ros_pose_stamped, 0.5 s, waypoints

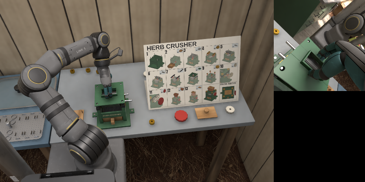R 350 -54 154, 1 1 -100, -100 -3 -1, 35, tips 13 15 104, 18 62 105, 3 62 106. Base. Camera -371 -164 956, 66 0 -75, -6 -100 -5
pose: {position: {x: 0.3501, y: -0.0540, z: 0.1535}, orientation: {x: -0.717, y: 0.697, z: 0.000, w: 0.004}}
gripper: {position: 0.0346}
thumb: {thumb_x: 0.0127, thumb_y: 0.0147, thumb_z: 0.1045}
index: {index_x: 0.0175, index_y: 0.0616, index_z: 0.1054}
middle: {middle_x: 0.0034, middle_y: 0.0621, middle_z: 0.1057}
base: {forward: 0.0000, left: 0.0000, turn_left: 0.000}

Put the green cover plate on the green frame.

pose: {position: {x: 0.3499, y: -0.0538, z: 0.1433}, orientation: {x: -0.717, y: 0.697, z: 0.000, w: 0.005}}
gripper: {position: 0.0199}
thumb: {thumb_x: 0.0135, thumb_y: 0.0357, thumb_z: 0.0995}
index: {index_x: 0.0169, index_y: 0.0489, index_z: 0.1025}
middle: {middle_x: 0.0036, middle_y: 0.0535, middle_z: 0.1034}
base: {forward: 0.0000, left: -0.0001, turn_left: 0.000}
